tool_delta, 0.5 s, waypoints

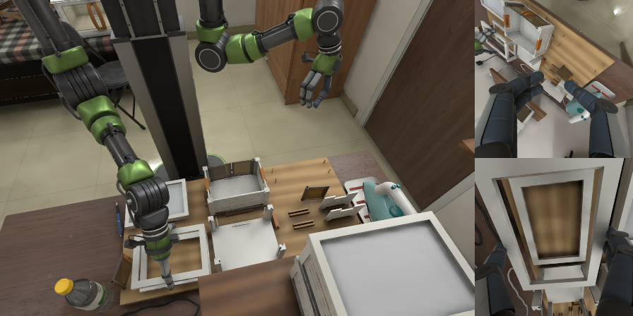R -200 744 215, 0 100 2, -17 -2 98, 126, tips 0 -82 141, 12 81 142, -12 81 142. L 221 529 604, -26 84 -47, 75 48 45, 32, tips 0 25 146, 12 -24 147, -12 -24 146. Base. Camera 842, -1 80 60, 100 1 0

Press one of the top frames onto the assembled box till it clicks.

R429550450497500498500t500512505i500490504m500490504 L500500500500500500501t500500500i500500500m500500500 B500500500
